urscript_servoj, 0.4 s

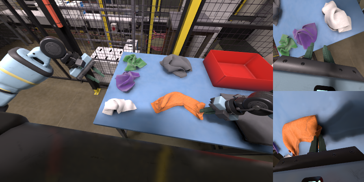R joints 120 76 -117 117 -90 47 -115, 438 -327 23, 18 35 -92, -44 -81 -39, 5. L joints 75 59 -39 111 91 -82 -90, 495 258 142, 16 -49 -86, -71 55 -44, 31. Torso joints 406. Base. Head 8 54. Camera 185 10 501, 57 9 -81, 15 -99 0
servoj([2.0999, 1.3281, -2.0411, 2.0389, -1.5698, 0.8261, -2.0022]) # right
rq_move(244) # right
servoj([1.3079, 1.0243, -0.6874, 1.9288, 1.5845, -1.4391, -1.5727]) # left
rq_move(184) # left
set_torso([0.406])
set_base([0.000, 0.000, 0.0000])
set_head([0.1477, 0.9509])

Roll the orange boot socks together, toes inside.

servoj([2.1625, 1.2156, -2.0260, 2.0467, -1.6356, 1.0552, -1.8276]) # right
rq_move(255) # right
servoj([1.3078, 1.0242, -0.6874, 1.9279, 1.5847, -1.4390, -1.5736]) # left
set_base([0.000, 0.000, -0.0001])
set_head([0.1451, 0.9509])
